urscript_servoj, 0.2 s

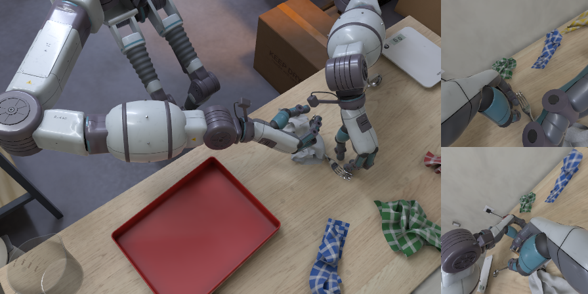R joints 127 51 -100 114 73 -9 115, 740 48 969, -14 98 -13, 94 9 -33, 18, tips 21 39 153, 30 77 155, 6 77 155. L joints 111 37 -68 99 49 -80 58, 866 94 873, 2 -6 -100, -100 -1 -2, 12, tips 21 -42 153, 30 -74 155, 6 -74 154. Torso joints 279. Base. Camera 1069 -467 1790, -41 29 -87, 58 82 0
servoj([2.2184, 0.8818, -1.7418, 1.9912, 1.2758, -0.1649, 2.0132]) # right
rq_move(216) # right
set_thumb([0.021, 0.039, 0.153]) # right
set_index([0.030, 0.077, 0.155]) # right
set_middle([0.006, 0.077, 0.155]) # right
servoj([1.9321, 0.6506, -1.1880, 1.7275, 0.8601, -1.4046, 1.0192]) # left
rq_move(230) # left
set_thumb([0.021, -0.042, 0.153]) # left
set_index([0.030, -0.074, 0.155]) # left
set_middle([0.006, -0.074, 0.154]) # left
set_torso([0.279])
set_base([0.000, 0.000, 0.0000])

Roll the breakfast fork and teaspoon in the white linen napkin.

servoj([2.2214, 0.8805, -1.7453, 1.9894, 1.2802, -0.1632, 2.0094]) # right
servoj([1.9312, 0.6493, -1.1898, 1.7247, 0.8608, -1.4055, 1.0175]) # left
rq_move(229) # left
set_index([0.030, -0.075, 0.155]) # left
